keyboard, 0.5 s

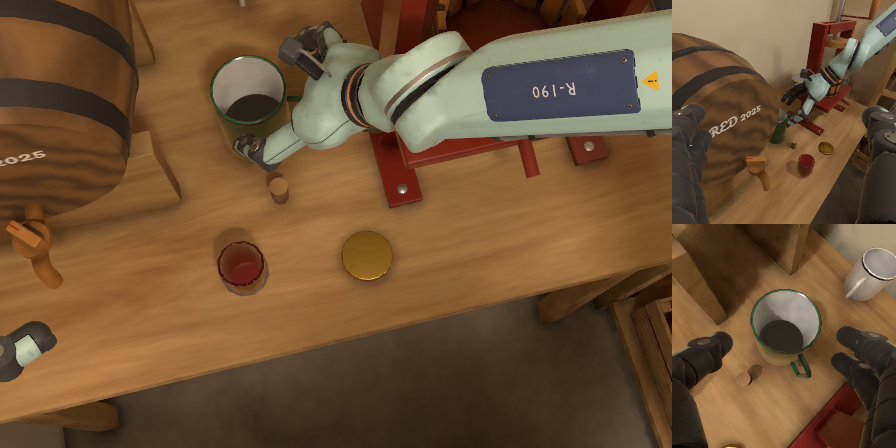R -63 779 391, -53 77 37, 52 -5 85, 105, tips 0 -64 177, 15 63 178, -15 63 178. L -289 538 127, 57 28 77, 82 -11 -56, 152, tips 0 92 177, 15 -91 178, -15 -91 178. Camera 939, 0 95 30, 100 0 0

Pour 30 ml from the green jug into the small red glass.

R> a25 f57 w16 x1
